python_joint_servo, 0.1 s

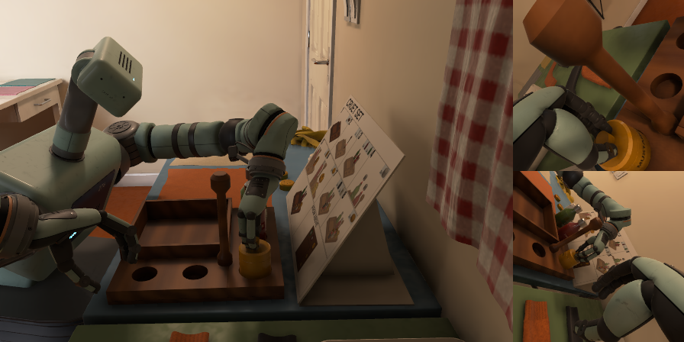R joints 137 142 -80 126 159 -75 -21, 416 -355 172, 38 14 -91, 52 79 34, 40, tips 13 13 104, 18 66 105, 4 65 105. L joints 119 26 -56 71 132 -91 1, 555 -132 87, -1 0 -100, 14 99 0, 10, tips 11 -22 104, 18 -43 105, 4 -45 104. Torso joints 45. Base. Camera 671 -783 482, -15 92 -37, 99 15 -2
right.servo_j([2.389, 2.481, -1.403, 2.204, 2.780, -1.301, -0.369])
right.gripper.move(0.040)
right.move_thumb(0.013, 0.013, 0.104)
right.move_index(0.018, 0.066, 0.105)
right.move_middle(0.004, 0.065, 0.105)
left.servo_j([2.071, 0.462, -0.971, 1.246, 2.298, -1.593, 0.022])
left.gripper.move(0.010)
left.move_thumb(0.011, -0.022, 0.104)
left.move_index(0.018, -0.043, 0.105)
left.move_middle(0.004, -0.045, 0.104)
torso.move(0.045)
base.move(0.000, 0.000, 0.000)

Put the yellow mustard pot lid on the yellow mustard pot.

right.servo_j([2.389, 2.477, -1.400, 2.198, 2.781, -1.303, -0.368])
right.move_middle(0.004, 0.066, 0.105)
left.servo_j([2.049, 0.461, -0.974, 1.258, 2.279, -1.578, 0.012])
left.gripper.move(0.000)
left.move_thumb(0.014, -0.036, 0.101)
left.move_index(0.017, -0.037, 0.102)
left.move_middle(0.003, -0.041, 0.103)
torso.move(0.044)
